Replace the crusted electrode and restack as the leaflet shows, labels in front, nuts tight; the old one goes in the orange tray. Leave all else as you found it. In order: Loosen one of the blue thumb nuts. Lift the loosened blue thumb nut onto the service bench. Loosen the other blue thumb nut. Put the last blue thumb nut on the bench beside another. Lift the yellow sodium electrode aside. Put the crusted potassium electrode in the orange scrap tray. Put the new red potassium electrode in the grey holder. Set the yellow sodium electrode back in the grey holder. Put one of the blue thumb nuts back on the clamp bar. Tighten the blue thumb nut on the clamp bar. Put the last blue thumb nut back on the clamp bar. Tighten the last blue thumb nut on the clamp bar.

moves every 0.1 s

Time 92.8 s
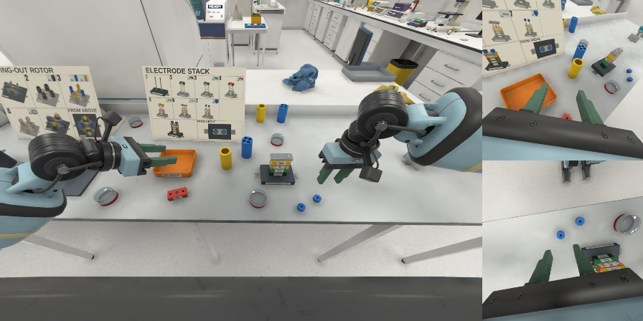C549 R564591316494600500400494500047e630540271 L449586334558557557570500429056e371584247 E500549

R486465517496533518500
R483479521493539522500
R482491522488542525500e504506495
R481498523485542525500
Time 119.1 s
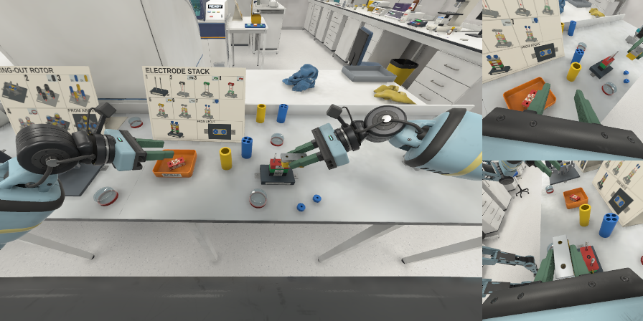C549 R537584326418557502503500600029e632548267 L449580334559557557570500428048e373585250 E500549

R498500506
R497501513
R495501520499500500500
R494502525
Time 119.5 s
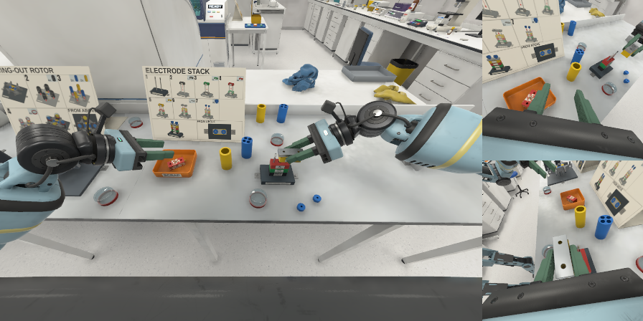C549 R535584332418557502503501600029e629548271 L449580334559557557570500428048e373585250 E500549

R493504525500500499500
R494506521
R496507513
R499508505500501500500
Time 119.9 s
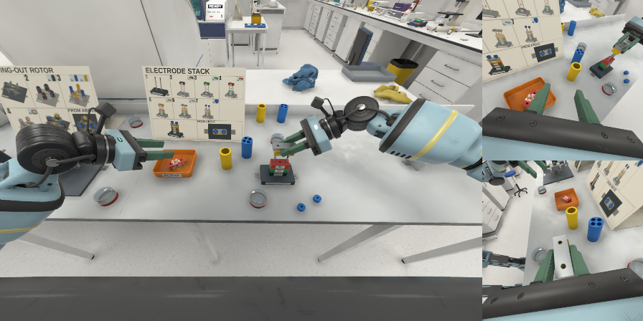C549 R533587340418558502503501600029e624550277 L449580334559557557570500428048e373585250 E500549

R500507500
R501506499
R500503500
hold
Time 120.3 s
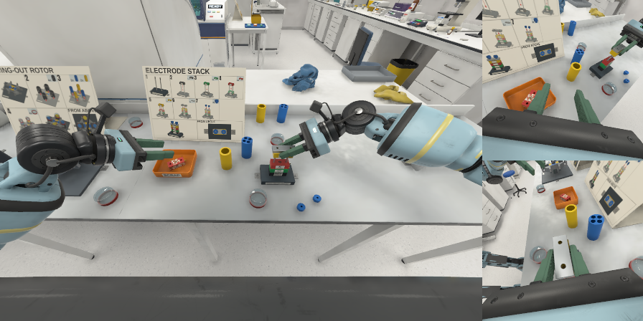C549 R533589340418558502503501600029e624551277 L449580334559557557570500428048e373585250 E500549

hold
hold
R500507499
R500515499
R500519500
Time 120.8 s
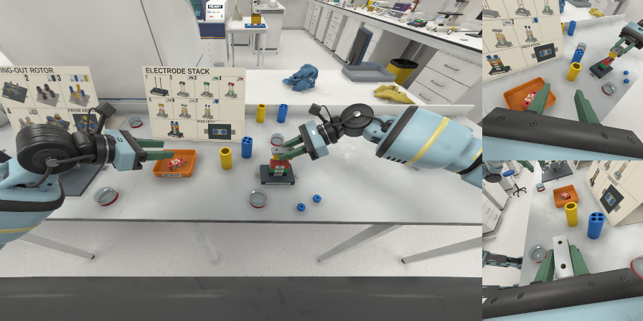C549 R533592340418558502503501600029e623553277 L449580334559557557570500428048e373585250 E500549

R500517500
R500514499
R500510499e499501501
R500505500
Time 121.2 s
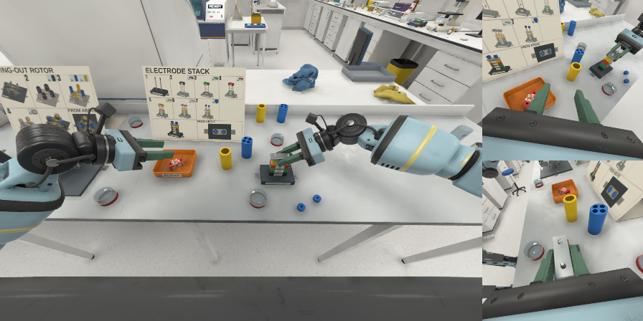C549 R533598340418558502503501600029e623555277 L449580334559557557570500428048e373585250 E500549

hold
hold
R501502500499500499519
hold
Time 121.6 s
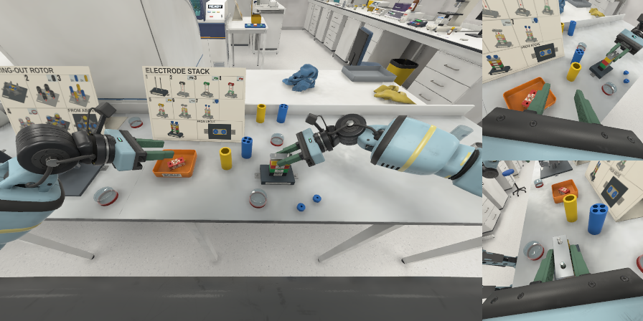C549 R533598340418558502503501600037e623555278 L449580334559557557570500428048e373585250 E500549

R500501500500500500500
hold
R502496500
R507490500
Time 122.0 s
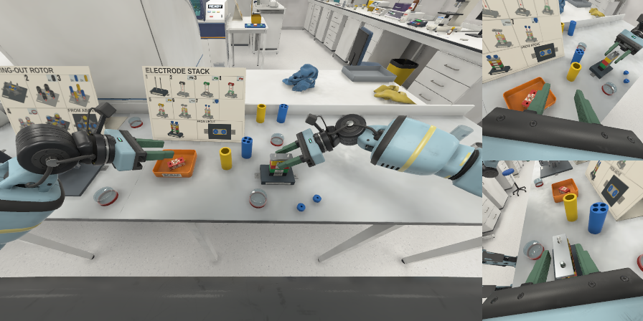C549 R533598340418558502503501600048e623555277 L449580334559557557570500428048e373585250 E500549

R513481500
R519472500
R524471496505496496492
R527475491513489490500
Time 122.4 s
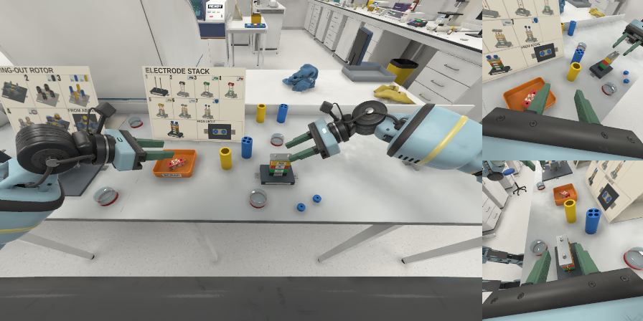C549 R541588339420559502501498600048e627550274 L449580334559557557570500428048e373585250 E500549

R525484485521480484500
R521495480526473479500
R519502477526468477500e505483494
R519504477524465476500e503484496
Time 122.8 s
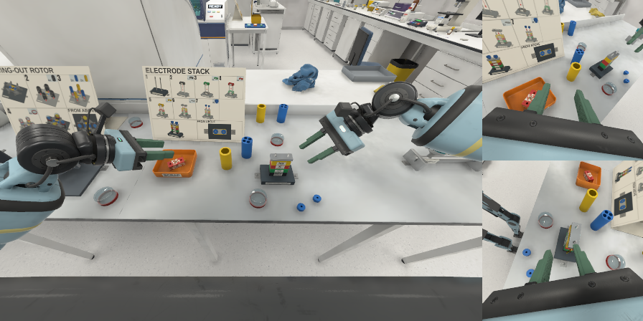C549 R551585331440580501460469586040e631543270 L449580334559557557570500428048e373585250 E500549

R519503478521463477500e502486497
R519504478517462477500
R519504478514460476500
R519507478511459476500
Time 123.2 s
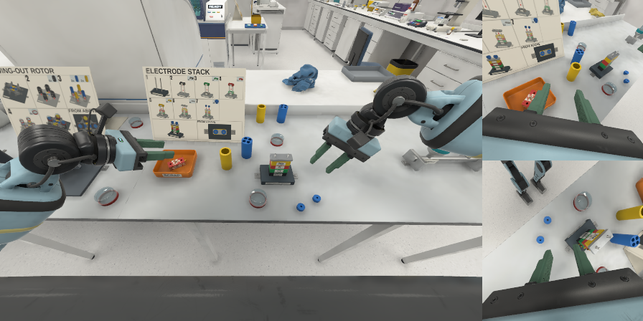C549 R559587321472596500412474539040e631538269 L449581334559557557570500428048e373585250 E500549

R516515481507462479500
R513530485503469483500e495502507
R508541490501479488500
R504543495500490494500
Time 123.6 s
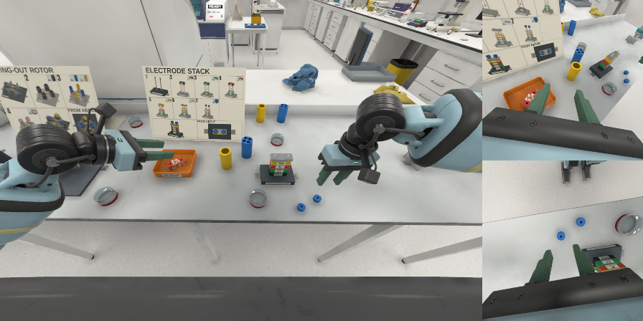C549 R565598314498600500400498493040e629539271 L449580334559557557570500428048e373585250 E500549

R501535498
R500526499
R500515500
R500507500500500500500
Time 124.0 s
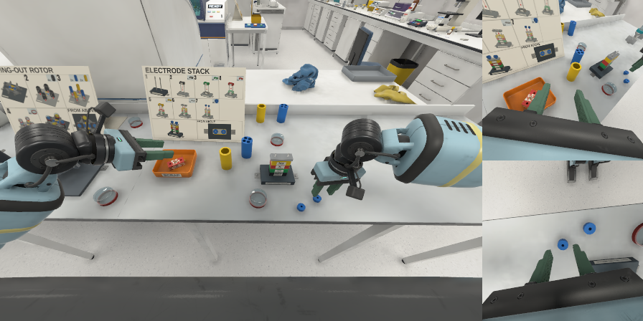C549 R565610314500600500400500491040e629544272 L449580334559557557570500428048e373585250 E500549

hold
hold
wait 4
R500505500
R500511500500499500500
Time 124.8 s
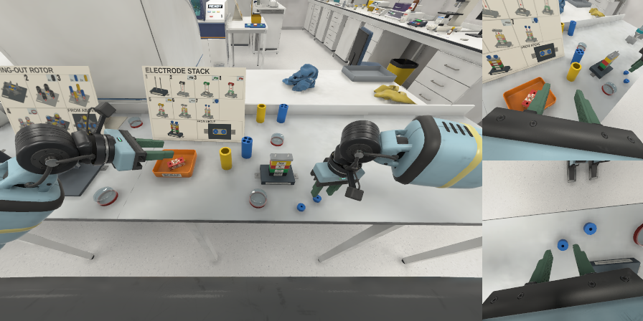C549 R565611314500600500400500491040e629544272 L449580334559557557570500428048e373585250 E500549

R499517500
R499519500
R500518500
R500513500
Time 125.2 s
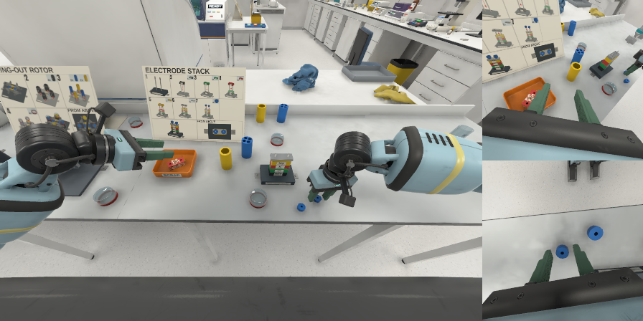C549 R565619314500600500400500490040e628548273 L449580334559557557570500428048e373585250 E500549

R500507500
hold
hold
R500499500500500500460
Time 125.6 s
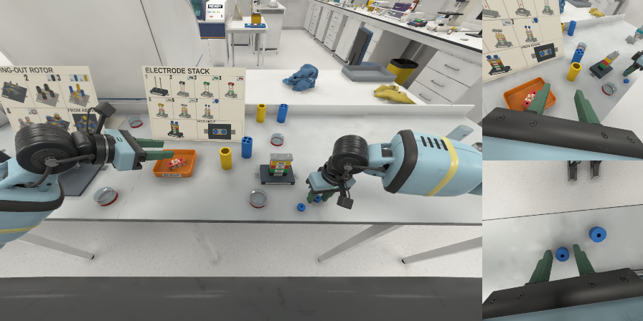C549 R565620314500600500400500490040e628549273 L449580334559557557570500428048e373585250 E500549

hold
hold
hold
R500499500
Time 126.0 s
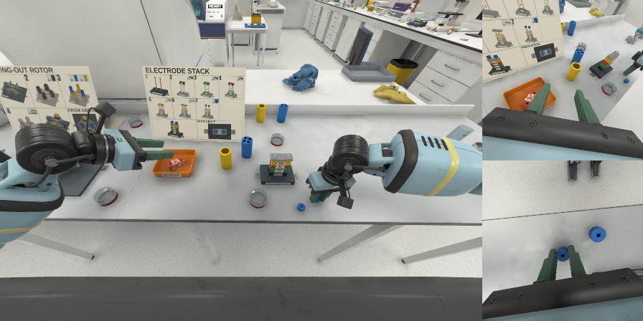C549 R565620314500600500400500490022e628549273 L449580334559557557570500428048e373585250 E500549

R500493500500499500500e500493500
R500484500500498500500
R500471500500495500500
R500461501500492500500
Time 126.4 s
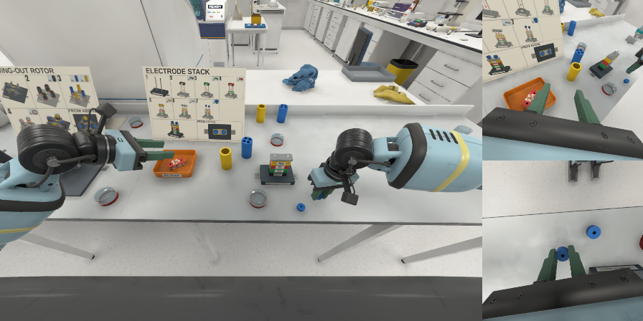C549 R565614314500600500401500486022e628545273 L449581334559557557570500428048e373585250 E500549

R500452501500490500500
R498448502500489500500
R492449506500487500500e494477506
R484454512500486499500
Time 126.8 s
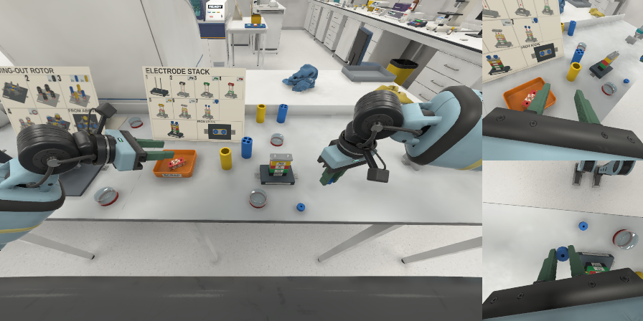C549 R564592316499600501405499469022e628536273 L449580334559557557570500428048e373585250 E500549

R472466521500486499500
R462480527500486500500
R458493531500487500500
R457499532500488500500
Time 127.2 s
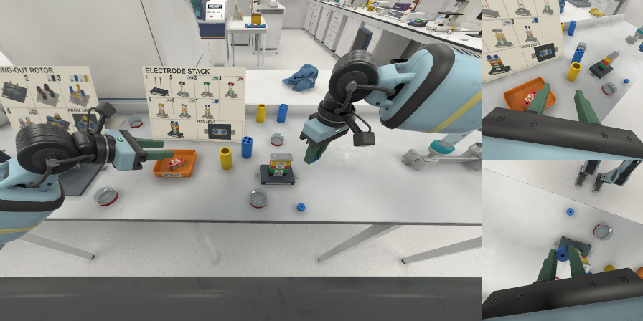C549 R549581326500600500413500450022e614531286 L449580334559557557570500428048e373585250 E500549

R458501530501489500500e458497526
R461502528501490500500e460497521
R470502522501493500500
R480502515501495500500
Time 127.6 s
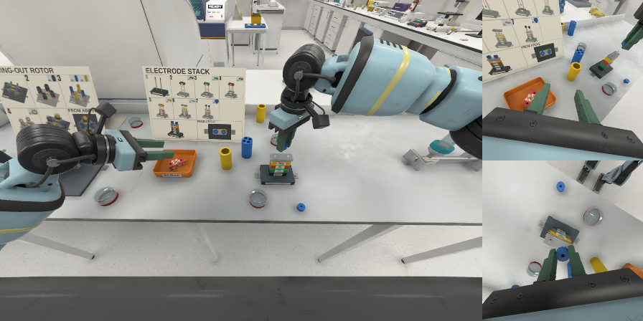C549 R533582338500600499422500438022e596531296 L449581334559557557570500428048e373585250 E500549

R491501508
hold
hold
hold
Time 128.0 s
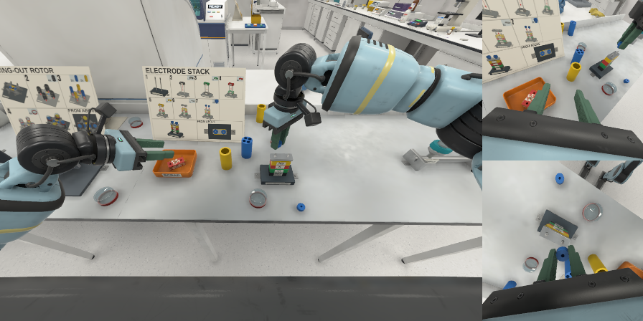C549 R530582340500600500423500436022e594531297 L449580334559557557570500428048e373585250 E500549

R500500500
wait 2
R500507499
R501515499
R501518500501500500500
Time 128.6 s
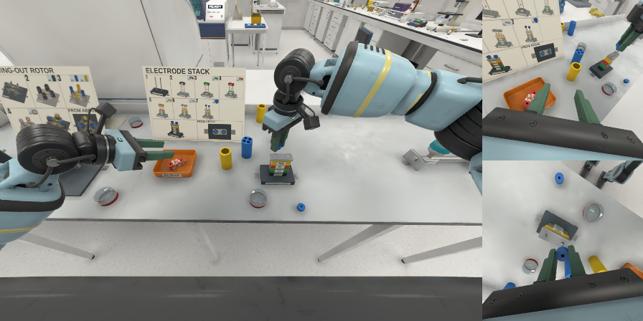C549 R530585340500600500423500436022e594533297 L449580334559557557570500428048e373585250 E500549

R500515500
R500512500
R500509500
hold
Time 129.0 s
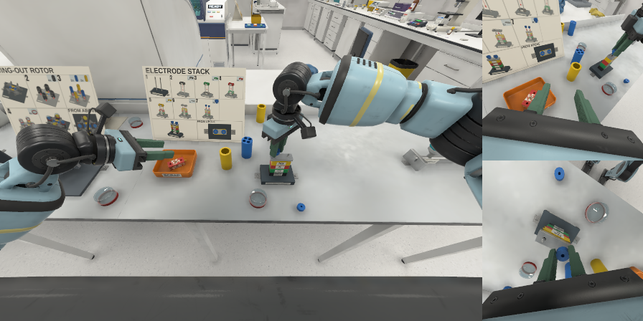C549 R530591340500600501423501436022e595536297 L449580334559557557570500428048e373585250 E500549

hold
R500500500
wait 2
R500503500
R500505500500503500500
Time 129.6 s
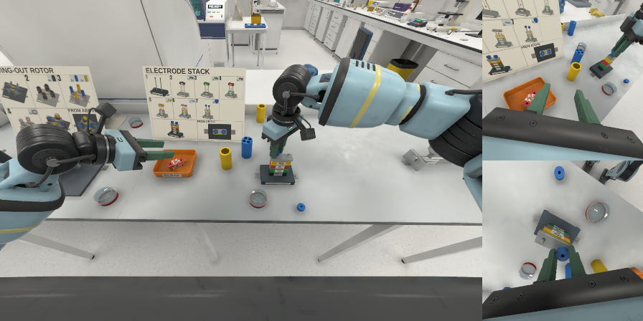C549 R530591340500600501422501437022e595536297 L449580334559557557570500428048e373585250 E500549

R500504500500521501500
R500504500500541501500
R500504500500551501500e500498500
R500504500500552501500e500497500
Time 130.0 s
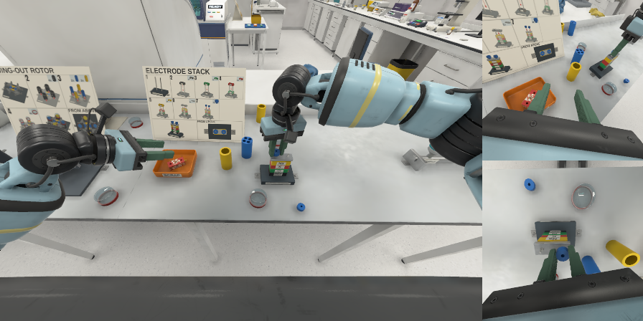C549 R530591340500600501400500492022e594535297 L449581334559557557570500428048e373585250 E500549

R500504500500552501500e500498500
R501504500500552501500
R501504500500553501500
R501504500500553501500
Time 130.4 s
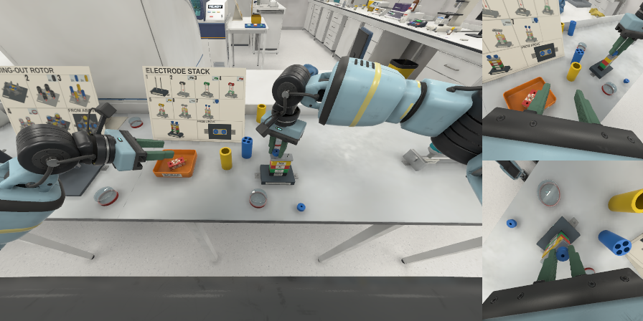C549 R530591340500600501423500564022e594534297 L449580334559557557570500428048e373585250 E500549

R501504500500552501500
R501503500500553501500
R501503500501553501500e502497499
R502503500501552501500
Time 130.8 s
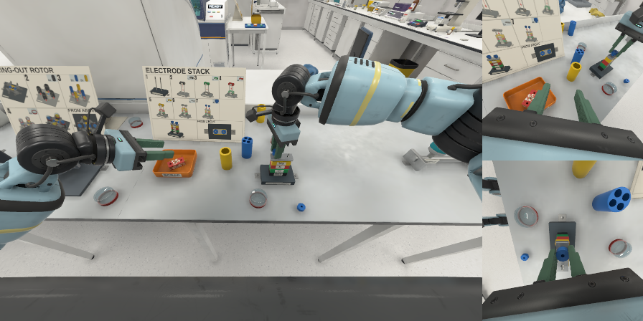C549 R530591340500600501491499600022e594533297 L449580334559557557570500428048e373585250 E500549

R502503499501553501500
R502503499500553501500
R502503499500553501500e501497499
R502503499500553500500
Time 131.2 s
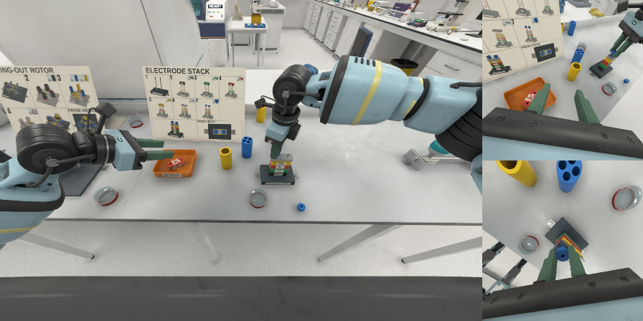C549 R530592340499600501564500577022e594533297 L449580334559557557570500428048e373585250 E500549

R502503499500552500500
R502503498500552500500
R502503498500553501500
R501503498500553501500e502497499
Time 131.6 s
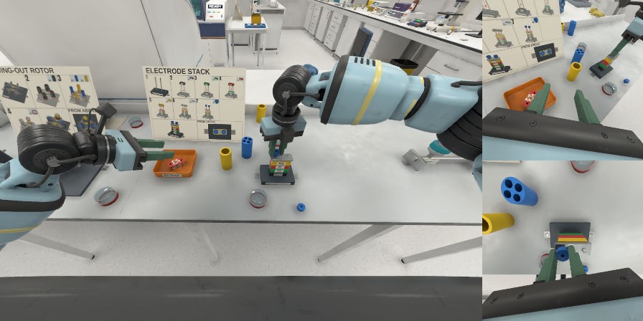C549 R530592340499600501600500509022e594532297 L449581334559557557570500428048e373585249 E500549

R501503498500552500500
R501503498499552501500
R501503498499553501500e500495499
R501503498500552501500
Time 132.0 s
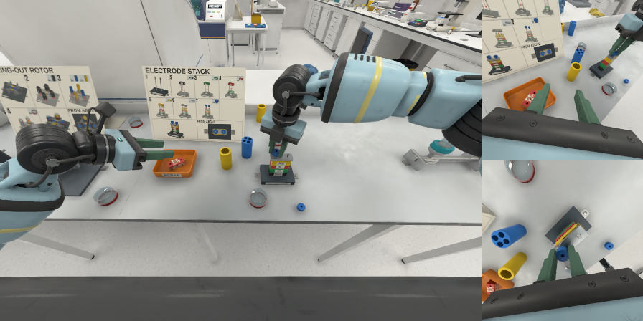C549 R530592340500600501577501437022e594529297 L449580334559557557570500428048e373585250 E500549

R501503498500552501500
R501503499500553501500
R501503499500553501500
R501503499500550501500
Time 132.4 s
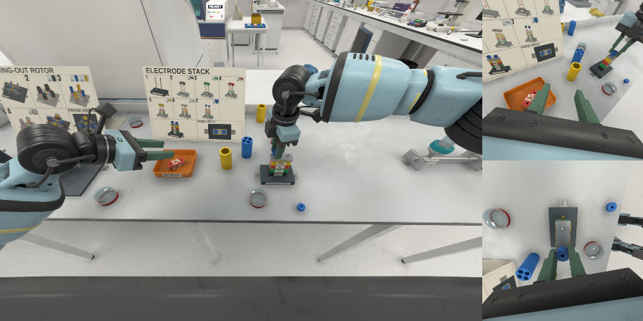C549 R530592340500600501510501401022e593528297 L449581334559557557570500428048e373585250 E500549

R501503499500537501500
R501503499500523501500
R501503499500511501500
hold
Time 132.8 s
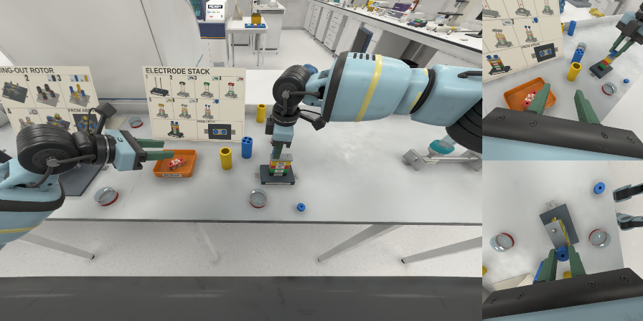C549 R530592340500600501481501402022e593527296 L449581334559557557570500428048e373585250 E500549

hold
R501503499500501500510
hold
hold
hold
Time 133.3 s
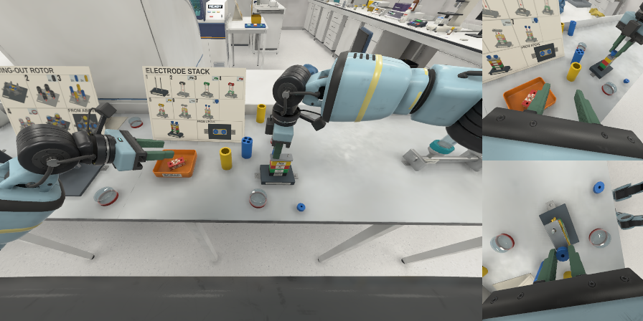C549 R530592340500600501480501402022e593527296 L449580334559557557570500428048e373585250 E500549

hold
hold
R499499500500498500500
R499499501500493500500e499498500
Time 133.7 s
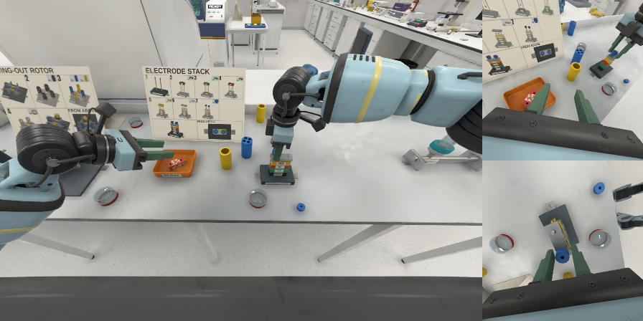C549 R530592340500600501481501402032e593528296 L449580334559557557570500428048e373585250 E500549

R499499501500485500500
R500499501500469500500
R500499500500455500500
R500501500500449500500
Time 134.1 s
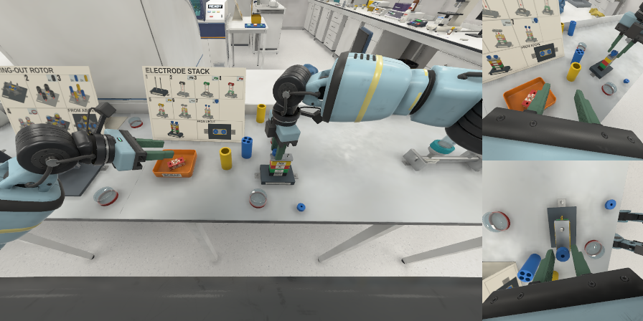C549 R530592340500600501524501403032e594528296 L449580334559557557570500428048e373585250 E500549

R499501500500448499500e500502500
R500500500500448499500
R500499500500447500500
R500501500500448500500
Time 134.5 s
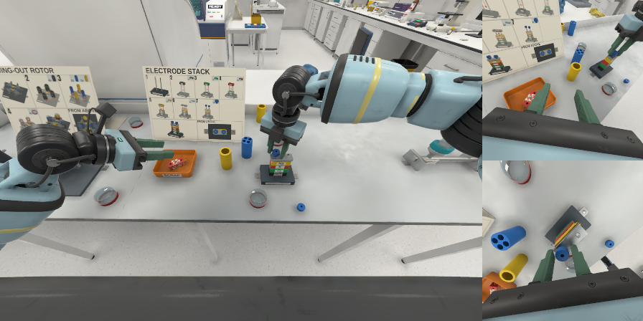C549 R530592340500600501586501449032e594530297 L449581334559557557570500428048e373585250 E500549

R500500500500448499500
R500500500500448499500
R499500500500447500500e501502500
R500501500500448500500
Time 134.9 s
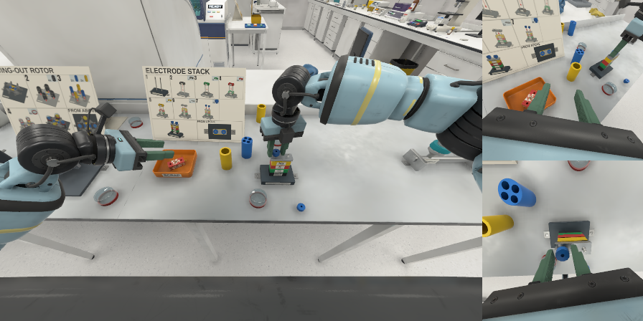C549 R530592340500600501597500525032e594532297 L449580334559557557570500428048e373585250 E500549

R500500500500448500500
R500500500500447500500
R500500500500447499500e500501500
R500500500500448499500
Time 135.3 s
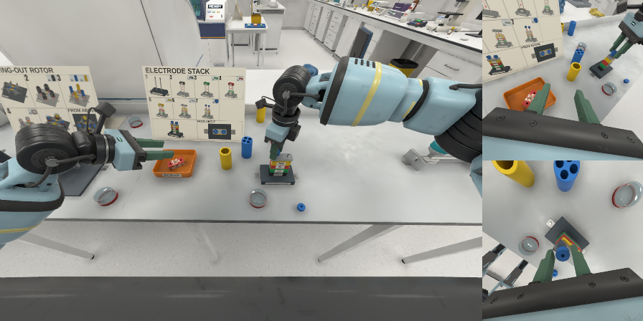C549 R530592340500600501550500586032e594533297 L449580334559557557570500428048e373585250 E500549

R500500500500448500500
R500501500500448500500
R500500500500448499500
R500500500500447499500e499499500
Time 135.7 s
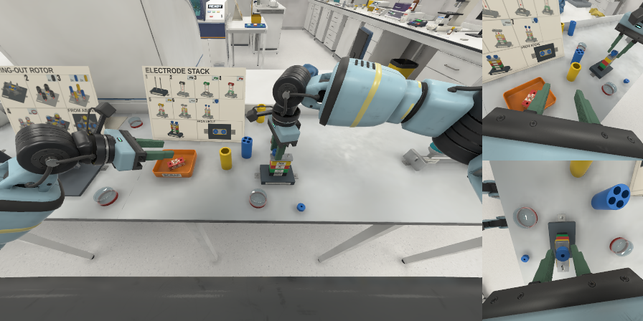C549 R530592340500600501474499597032e594534297 L449580334559557557570500428048e373585250 E500549

R500500500500447500500
R500500500500448500500
R500501500500448499500
R500500500500448499500
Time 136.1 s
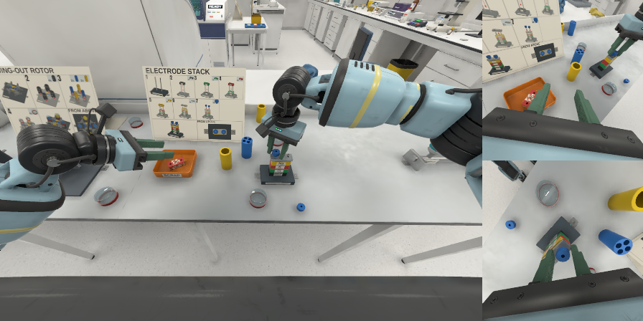C549 R530592340500600501413499550032e594535297 L449581334559557557570500428048e373585250 E500549

R500500500500448499500
R500500500500448499500
R500500500500449500500e500499500
R500500500500456500500
